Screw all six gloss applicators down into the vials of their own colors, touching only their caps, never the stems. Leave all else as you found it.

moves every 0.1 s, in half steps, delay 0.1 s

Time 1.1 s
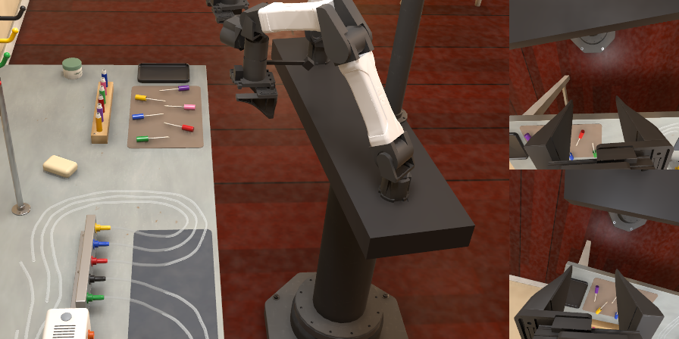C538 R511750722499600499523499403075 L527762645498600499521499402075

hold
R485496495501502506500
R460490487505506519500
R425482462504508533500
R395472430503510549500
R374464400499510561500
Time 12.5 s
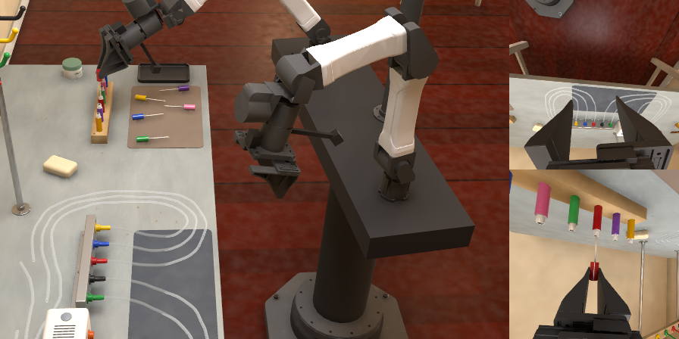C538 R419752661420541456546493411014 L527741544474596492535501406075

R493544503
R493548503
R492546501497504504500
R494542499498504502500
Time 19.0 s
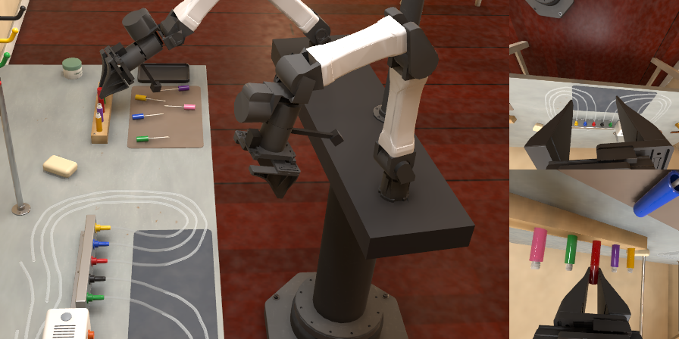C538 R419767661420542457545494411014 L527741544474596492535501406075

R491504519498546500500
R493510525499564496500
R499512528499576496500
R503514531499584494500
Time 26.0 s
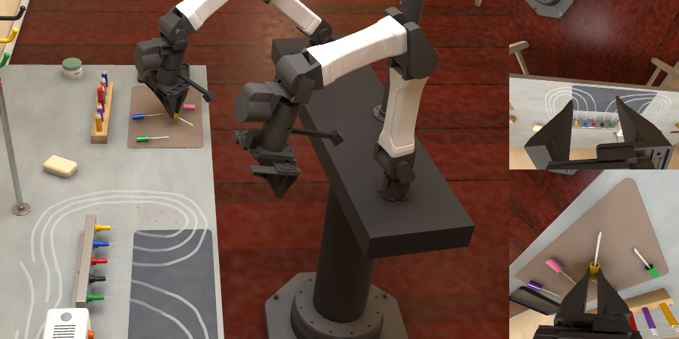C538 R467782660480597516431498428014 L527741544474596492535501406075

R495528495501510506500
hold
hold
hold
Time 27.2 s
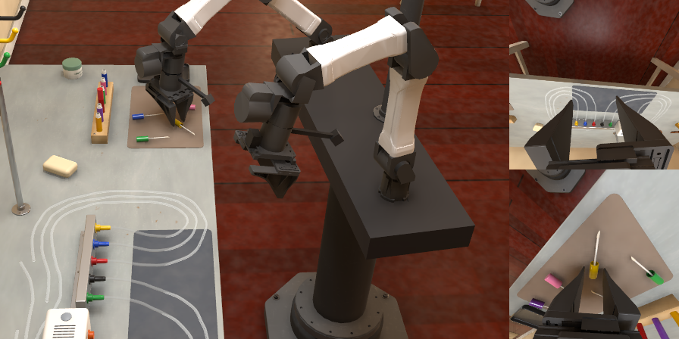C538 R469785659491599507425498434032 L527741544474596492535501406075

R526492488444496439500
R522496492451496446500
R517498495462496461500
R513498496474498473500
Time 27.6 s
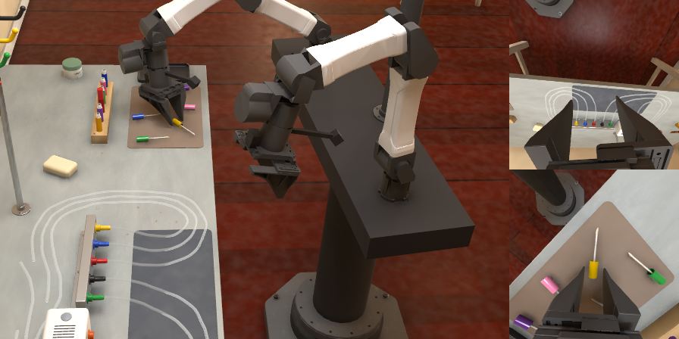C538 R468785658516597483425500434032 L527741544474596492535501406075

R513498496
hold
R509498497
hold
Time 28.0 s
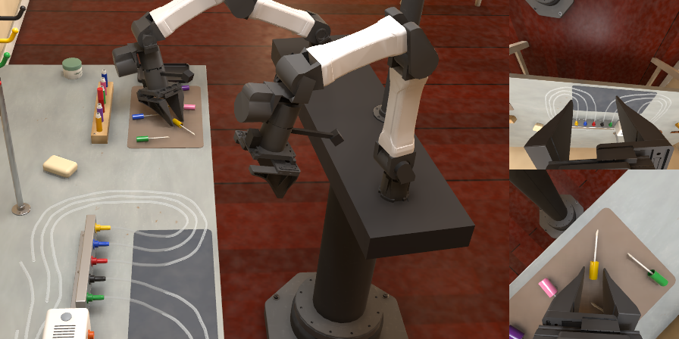C538 R469786658525593473425501434032 L527741544474596492535501406075

R505498497496498497479
hold
hold
R504502499
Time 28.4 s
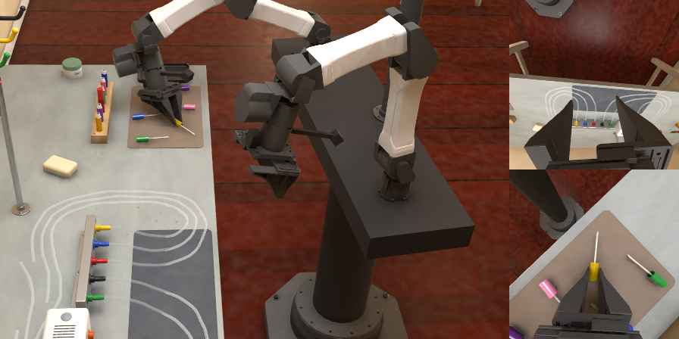C538 R469785658526593473425501434014 L527741544474596492535501406075

hold
R504502499498498498496
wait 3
R504478503500498498500
R501456504500496502500
R493442503498488510500
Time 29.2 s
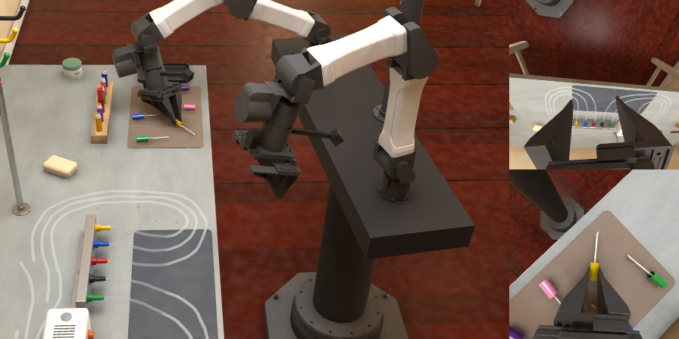C538 R469785658526593472425501434014 L527741544474596492535501406075

R482438497494480521500
R459444489488466543500
R437450479483454562500
R418446471478444579500
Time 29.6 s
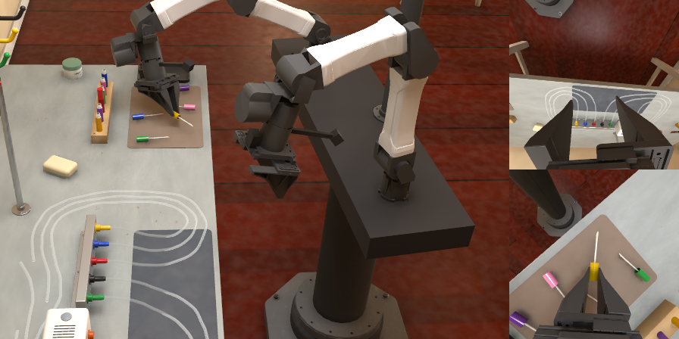C538 R467777657521594471429494430014 L527741544474596492535501406075

R404442467478438590500
R394436467481436596500
R388432468484436601500
R386428465488438603500
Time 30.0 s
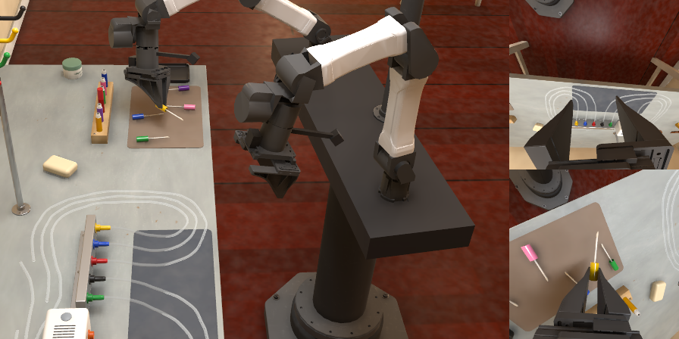C538 R458769654496593464455467417014 L527741544474596492535501406075

R387424463492440604500
R385422461495442607500
R385418459499444609500
R387418461502448612500
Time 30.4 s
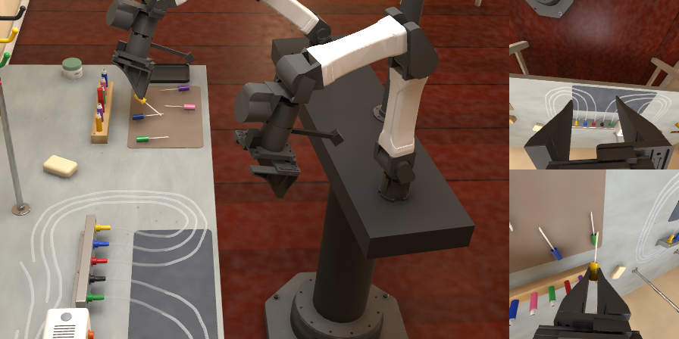C538 R445760649469583454497451413014 L527741544474596492535501406075

R390416466506454615500
R393416471507458617500
R401416476507464617500
R412420478509468611500
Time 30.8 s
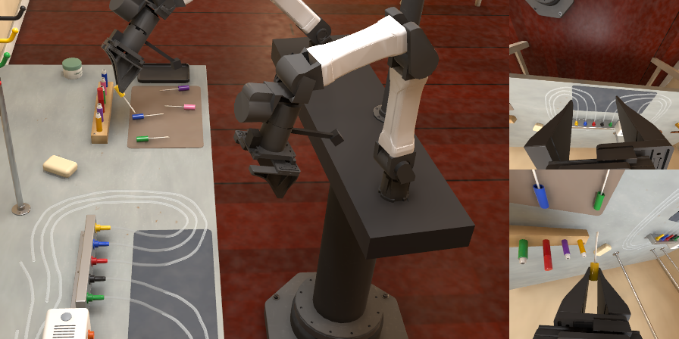C538 R434752645446565446538461416014 L527741544474596492535501406075

R426430481509474599500
R442454482509482577500
R456480482
R468494484
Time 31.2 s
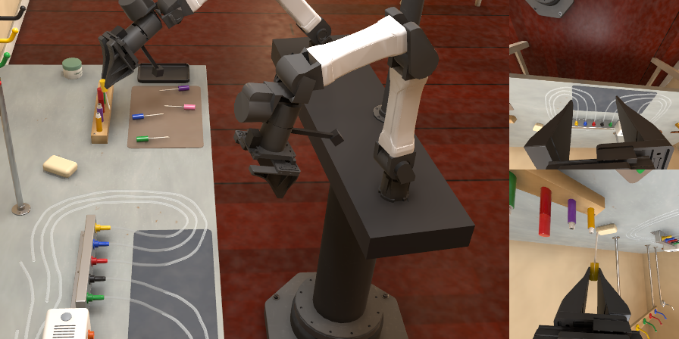C538 R425748643432542440560485422014 L527741544474596492535501406075

R478504488501498518500
hold
hold
hold
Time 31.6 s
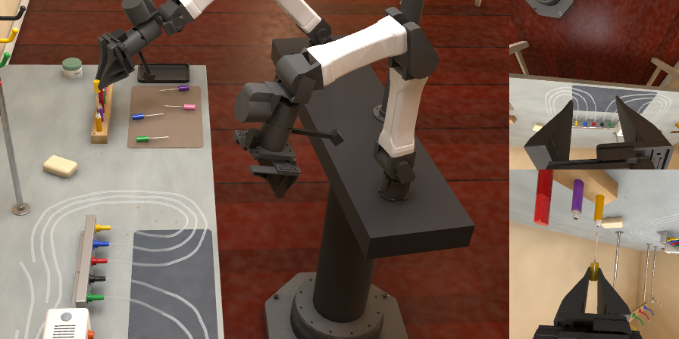C538 R422748641429535439564494423014 L527741544474596492535501406075

hold
R492498501
R492502501499502504500
R492506501
R492510501500502502500
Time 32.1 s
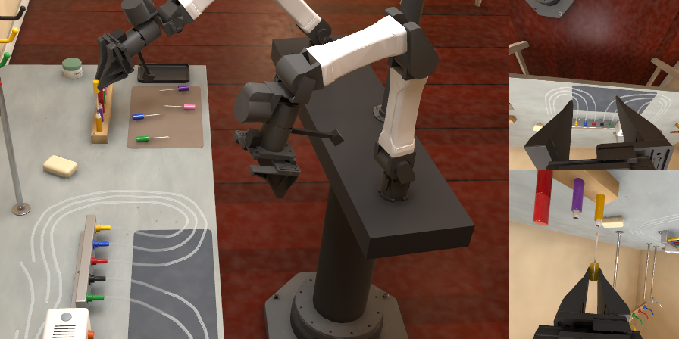C538 R422748641429534438564494423014 L527741544474596492535501406075

R494516501
R496522499
R498522500500502500500
R498520502
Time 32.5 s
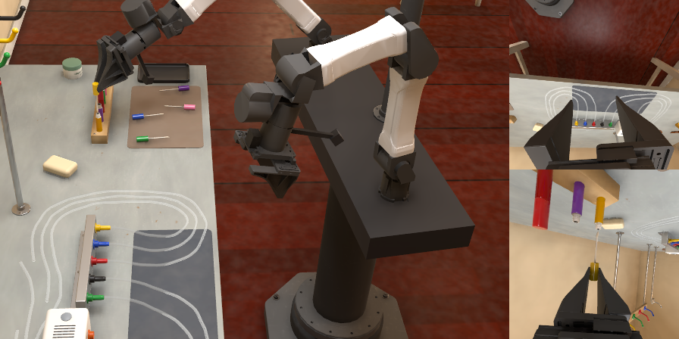C538 R421750641429534439563494423014 L527741544474596492535501406075

R496514501
hold
R496504499
hold
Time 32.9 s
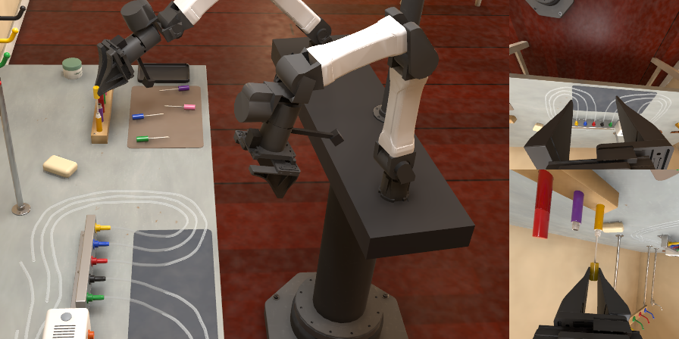C538 R422752641429535439563494423014 L527741544474596492535501406075

hold
R496506499
R496510499497500504500
R496524497
R499534496
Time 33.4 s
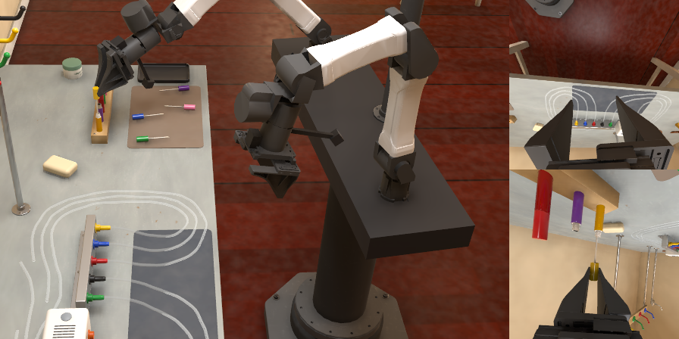C538 R421753641429534439563494423014 L527741544474596492535501406075

R499542494
R501546496496500501500
R499544496
R499540496496500501500
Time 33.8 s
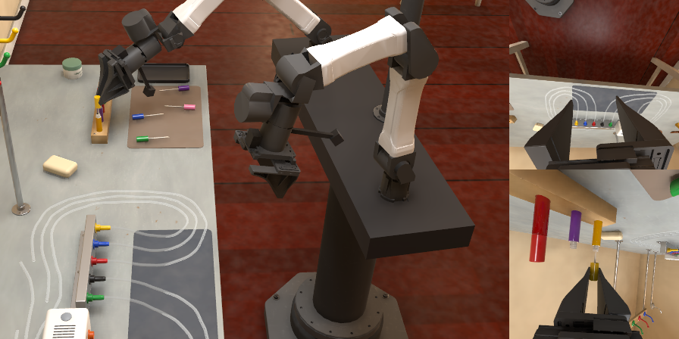C538 R422760641429535439563494423014 L527741544474596492535501406075

R499530496
R498522498
R500514498498498500500
hold
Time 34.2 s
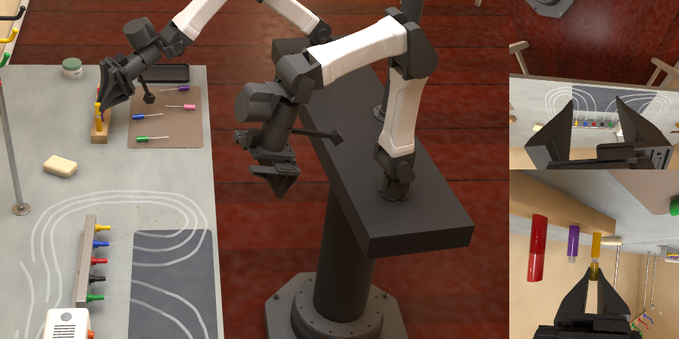C538 R422764641429533439563494423014 L527741544474596492535501406075

R502508498498498498500
hold
hold
R499512492503498496510
R494516487505498495506
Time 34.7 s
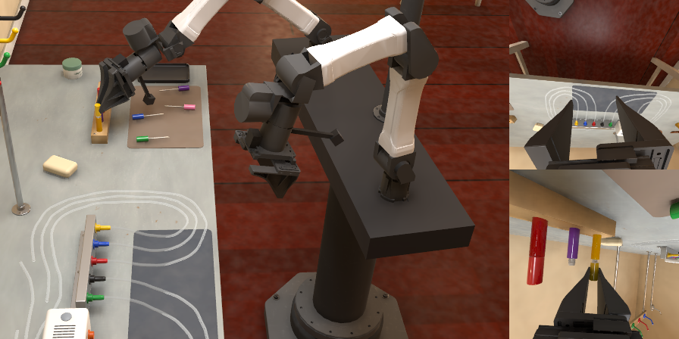C538 R422765641429534439563494423017 L527741544474596492535501406075

R489514484
R489512482505502495500
R500504478503502496500
R511494473500502500500
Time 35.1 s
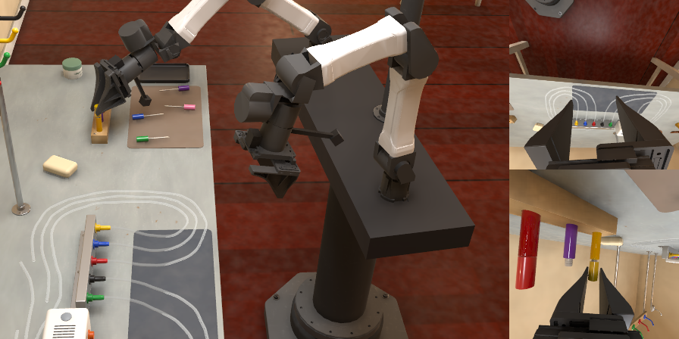C538 R419764638429534438564494423020 L527741544474596492535501406075

R522496480498498502500
R528500489498492502500
R521512508501488496500
R506522523502486490500
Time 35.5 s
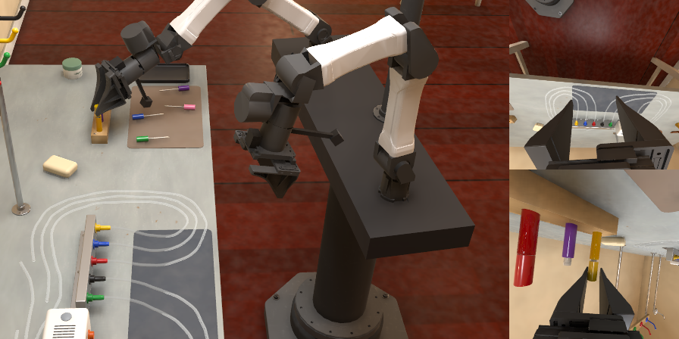C538 R420764638426533441561496421021 L527741544474596492535501406075

R490524535502488488500
R476520542
R475520526504498491500
R469520517505506493500
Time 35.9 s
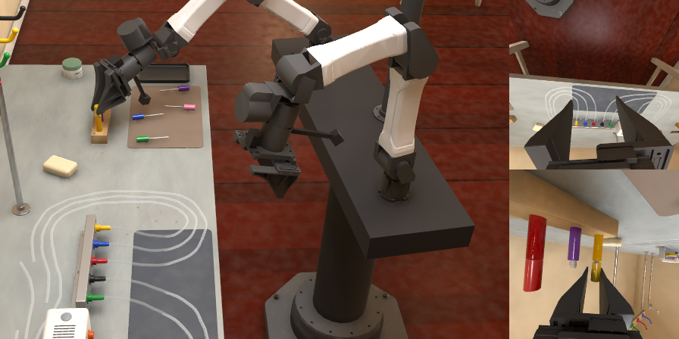C538 R419765641432535436566492425021 L527741544474596492535501406075

R458520507507514495500
R451514499506516499500
R459502493506518503500
R472490487503518507500
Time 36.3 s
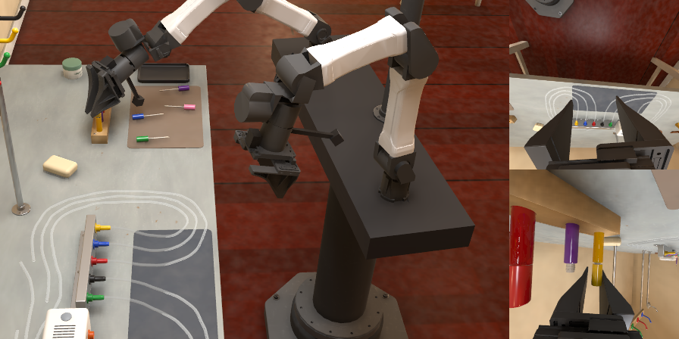C538 R415765638434535434568490427021 L527741544474596492535501406075

R501488474503516509500
R525490460
R535490464
R530484479497504508500
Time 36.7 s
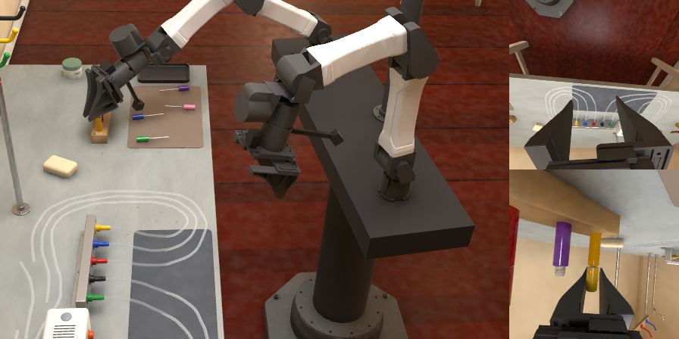C538 R416766634429535439563494423021 L527741544474596492535501406075

R539484489495494505500
R546484492493486503500
R547488498494482501500
R538492503494480497500
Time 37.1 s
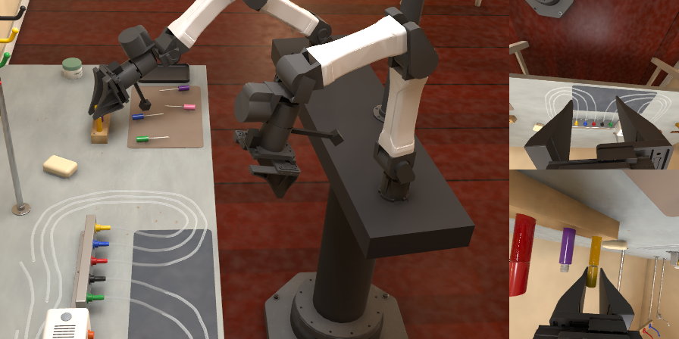C538 R419766637425535444559497420021 L527741544474596492535501406075

R515502519497480495500
R490512535497482491500
R477514537499488492500
R471516525501494492500
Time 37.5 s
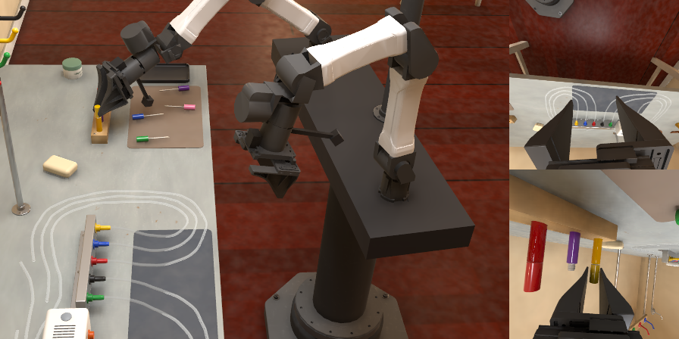C538 R420766641429535439564494423021 L527741544474596492535501406075

R465516512503502494500
R455514502505510497500
R450510497504516499500
R452504494504518501500
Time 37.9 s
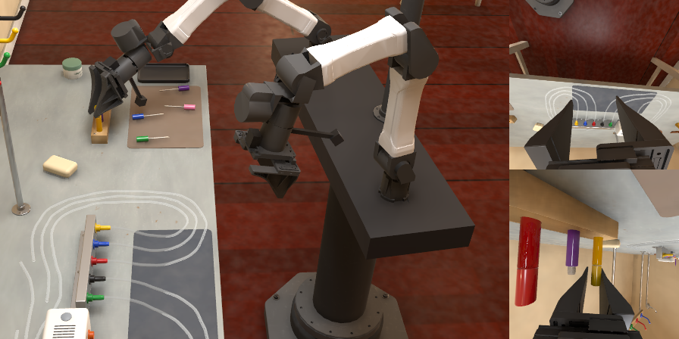C538 R417767639434536434568491427021 L527741544474596492535501406075

R477492480503518505500
R505478462502518511500
R526476456500512510500
R533474461
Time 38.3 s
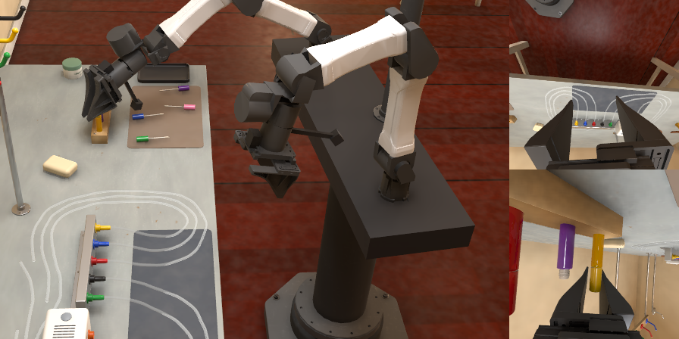C538 R415767634431536437565492424020 L527741544474596492535501406075

R534472478495500507500
R541474485493490507500
R548478492493484505500
R551486497494482501500
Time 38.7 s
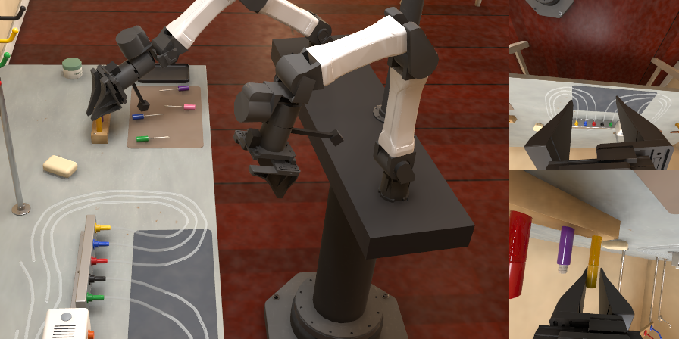C538 R418766635425535444559497419021 L527741544474596492535501406075

R540498501495480495500
R527512507496482489500
R513516508
R504514511
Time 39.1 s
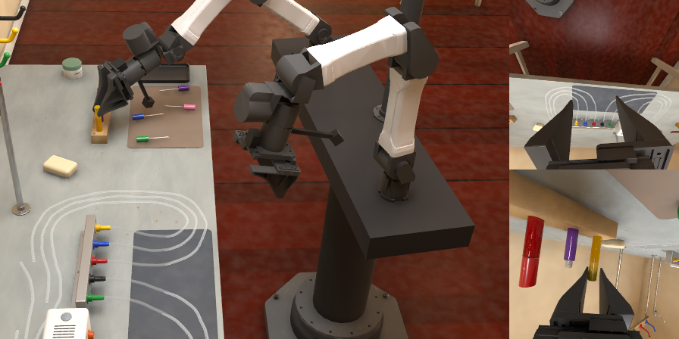C538 R421765639427534441562497421020 L527741544474596492535501406075

R503512509499492492500
hold
hold
hold
